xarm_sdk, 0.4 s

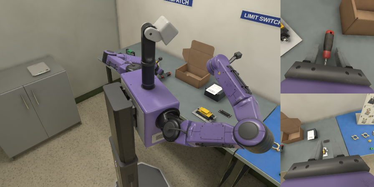R 462 -116 388, 75 17 -64, 23 -97 0, 31. L 447 538 32, 67 12 -74, 18 -98 0, 55. Base. Camera -270 -679 942, 30 72 -62, 92 -39 -2
right.set_servo_cartesian([462.3, -115.9, 388.1, 179.7, -50.2, 13.5])
right.set_gripper_position(284)
left.set_servo_cartesian([447.5, 538.1, 32.2, 180.0, -42.7, 10.1])
left.set_gripper_position(493)
base.move(0.0, 0.0, 0.0)

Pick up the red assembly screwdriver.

left.set_servo_cartesian([459.8, 539.9, 18.3, 180.0, -42.7, 10.2])
